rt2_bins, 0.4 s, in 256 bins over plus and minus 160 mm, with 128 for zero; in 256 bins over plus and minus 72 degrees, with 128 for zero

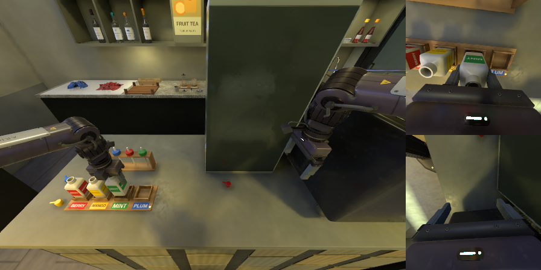R 464 -338 262, 0 0 -100, 100 -3 0, 110. L 475 381 116, 0 0 -100, 1 -100 0, 54. Base. Camera 142 0 646, 78 0 -63, 0 -100 0

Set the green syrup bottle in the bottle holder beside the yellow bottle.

0 128 128 128 128 128 128 0 127 127 106 128 128 128 145 128 128 128
